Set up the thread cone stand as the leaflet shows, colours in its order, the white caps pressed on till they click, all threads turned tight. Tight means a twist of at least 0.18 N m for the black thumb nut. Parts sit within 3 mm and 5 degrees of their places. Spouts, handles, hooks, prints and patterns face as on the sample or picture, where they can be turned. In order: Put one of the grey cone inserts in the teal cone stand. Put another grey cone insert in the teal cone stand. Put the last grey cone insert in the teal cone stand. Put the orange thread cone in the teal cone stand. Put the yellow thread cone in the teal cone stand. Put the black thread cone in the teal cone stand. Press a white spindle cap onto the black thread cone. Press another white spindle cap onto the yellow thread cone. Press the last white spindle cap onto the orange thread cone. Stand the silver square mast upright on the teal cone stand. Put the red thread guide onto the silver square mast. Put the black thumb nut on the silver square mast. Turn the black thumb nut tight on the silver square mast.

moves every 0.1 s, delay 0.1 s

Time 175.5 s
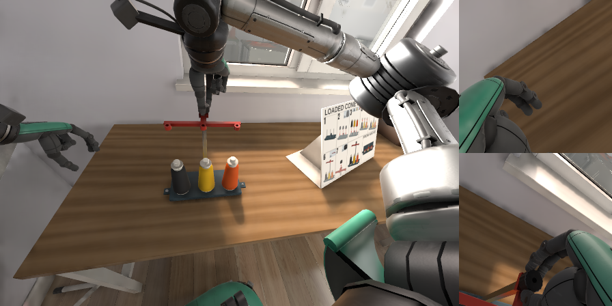C544 R488548337500600500503500600021t515529624i524565625m506565625r490543556l478542551e571516315 L406584323523597500497500400058t515490625i524417626m506417626r490460566l478460559e381541215 E472534

R500499499500498500500t501504499i500498499m500498499
R500499499500494500500t500499500i500501500m500501500
R501499500500485500500i500501500
R501500500500475500500t500499500i500502500m500502500
R501500500500461500500t500498500i500502500m500503500
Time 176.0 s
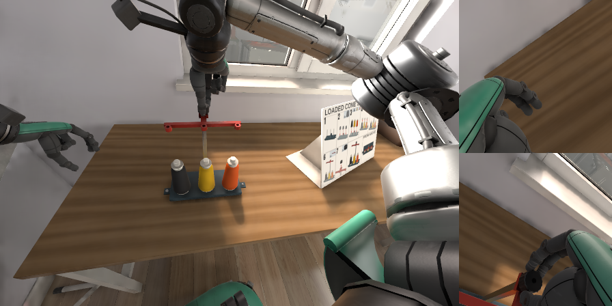C544 R488548337500600500489500599025t515527624i524567625m506566625r490543556l478542551e575518314 L406584323523597500497500400058t515490625i524417626m506417626r490460566l478460559e382541215 E472534

R501499500500449500500t500495500i500505500m500506500r500499501l500499501e536513487
R501499500500443500500t500495500r500499502l500499504
R501499500500442500500m500503500r500498506l500499503
R500499500500442500500r500499504l501499506
R500500499500442501500r500499507l501499504
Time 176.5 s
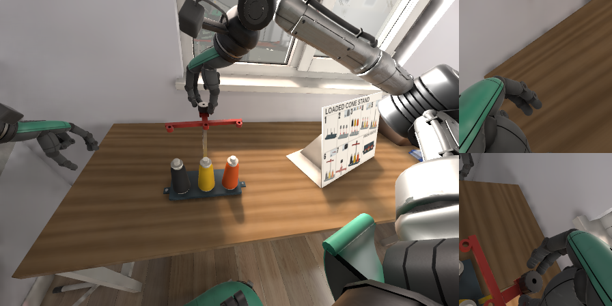C544 R488547337501600500414501552035t515522624i524572625m506572625r490541560l478540554e587525310 L406583323523597500497500400058t515490625i524417626m506417626r490460566l478460559e381540215 E472534

R500500499500441501500r500499505l501499504
R501500499500441500500r500499503e476505513
R500500499500441500500r500500502
R500500499500442500500l500500501
R500501499500442500500
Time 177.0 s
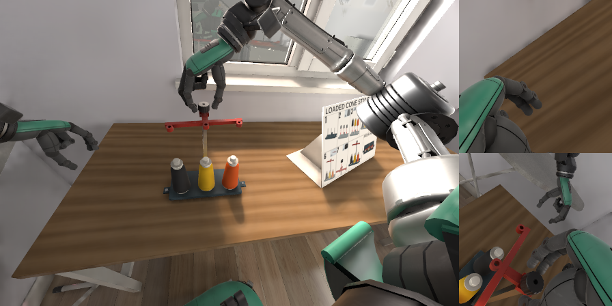C544 R489546337500600500407500462036t515522624i524572625m506572625r490540565l479539559e578527315 L406583323523597500497500400058t515490625i524417626m506417626r490460566l478460559e381540215 E472534

R500500499500445499500e449496512
R499500499500464499500
R500499499501485499500
hold
hold
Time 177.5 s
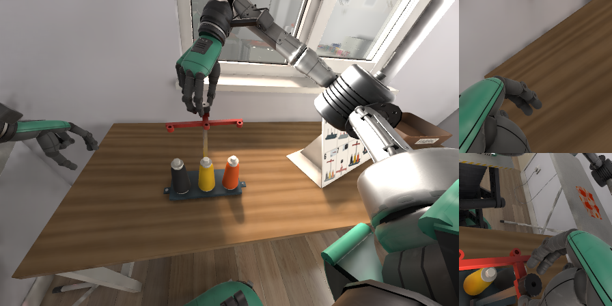C544 R489547337500600500457500410036t515522624i524572625m506572625r490540566l478539560e561527320 L406583323523597500497500400058t515490625i524417626m506417626r490460566l478460559e382541215 E472534

R500500500
hold
R499500501
R499499502
R500499503
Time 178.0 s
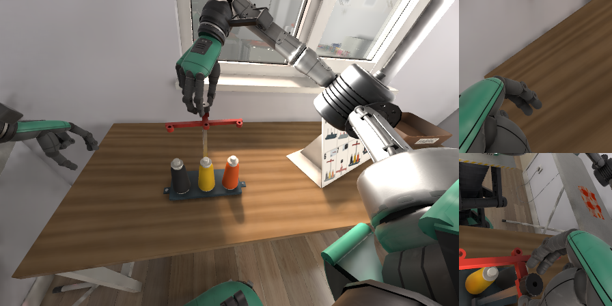C544 R488547337500600500456500410036t515522624i524572625m506572625r490540566l478539560e560527320 L406583323523597500497500400058t515490625i524417626m506417626r490460566l478460559e381540215 E472534

hold
R500500500
hold
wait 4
R501500500
hold
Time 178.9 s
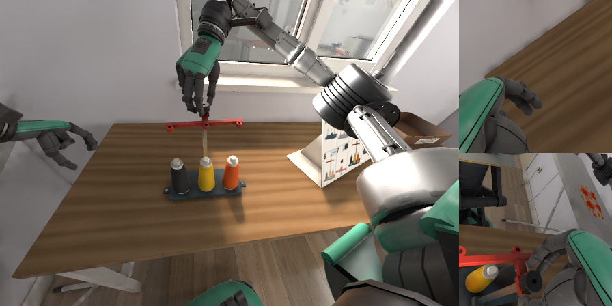C544 R488547338500600500456500410036t515522624i524572625m506572625r490540566l478539560e560527320 L406583323523597500497500400058t515490625i524417626m506417626r490460566l478460559e381541215 E472534

hold
hold
R500499499500502500500t500505500i500495500m500495500
R500499499500505500500
R500500500500514500500i500495500m500495500
R501500501499525500500t500504500i500495500m500495500
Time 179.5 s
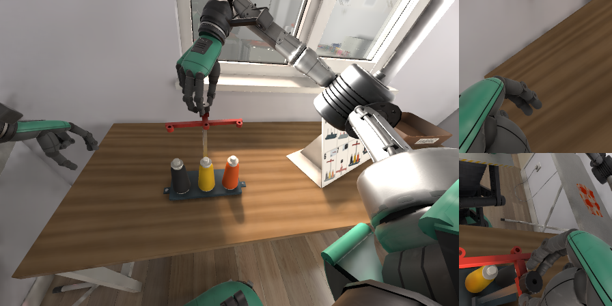C544 R488547337500600500452500412027t515526624i524568625m506568625r490540566l478539560e562527319 L406583323523597500497500400058t515490625i524417626m506417626r490460566l478460559e381540215 E472534

R501499500499540501500t500504499i499498499m500498499e539501491
R501499500500552501500t502520494i498491497m500491496r500500498l501500498
R501499500500557501500t504534486i497485495m500484493r500500497
R500498500500558501500t505534485i498484494m499483492l501501497
R499498500500558501500i498483494m499482492r500500497e533491483
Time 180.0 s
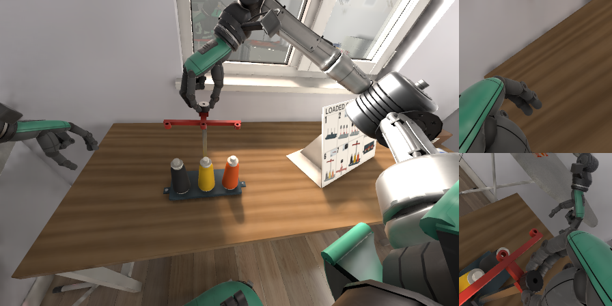C544 R488547338501600500403501474020t514530623i523565625m507566625r490540564l479539558e582528313 L406583323523597500497500400058t515490625i524417626m506417626r490460566l478460559e381540215 E472534

R499498500500558501500t505530488i498484495m499483493r500500497l501500497
R500498499500559501500t504527490i498485496m500485494l500500498
R499498499500559501500t504524491i498487496m500487495r500500497l500500498
R499499500500558501500t504520493i498490497m500490496l500500498
R499499500500558501500t503516495i498493498m500492497r500501497l500501498e473482511
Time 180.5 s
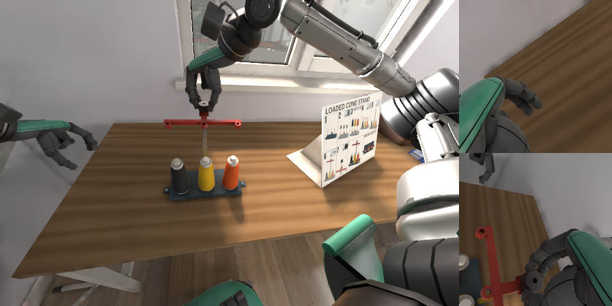C544 R488547338500600500421501562020t514530624i524564625m506565625r490540561l479540555e587523310 L406583323523597500497500400058t515490625i524417626m506417626r490460566l478460559e381540215 E472534

R499499500500559500500t503512497i498494499m500493498r500501497l500501498
R499499500500556500500t503511497l500501498
R499499500500536499500i499494498r500501498
R500499500500515499500t502510497i499495498m500494498l500501499
Rm500495498r500501499
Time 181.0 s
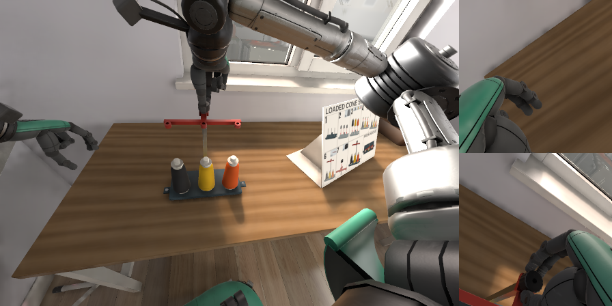C544 R488547338499600500500500600022t515529624i524565625m506565625r490541557l478541552e572516315 L406583323523597500497500400058t515490625i524417626m506417626r490460566l478460559e382540215 E472534

Rt502512497m500494498r499502499
Rt502517495i499492498m500492497
Rt503520494i499491497m500490496
R500499500500499500500t501510498i499495499m500495498r500499500
R500499500500497500500t500499500i499500500m499500500
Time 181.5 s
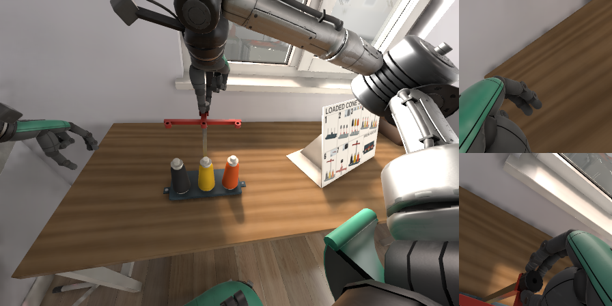C544 R488547338500600500503500600021t515529624i524565625m506565625r489543556l478542551e571516315 L406583323523597500497500400058t515490625i524417626m506417626r490460566l478460559e381540215 E472534

R501499499500491500500t500498500i500501500m500501500e509500497
R501499499500481500500t500498500i500502500m500502500
R500499500500467500500t500498500i500502500m500502500
R500500500500454499500t500498500i500503500m500503500
R501500500500445499500t500496500i500504500m500505500r500499504l501498502e535514487
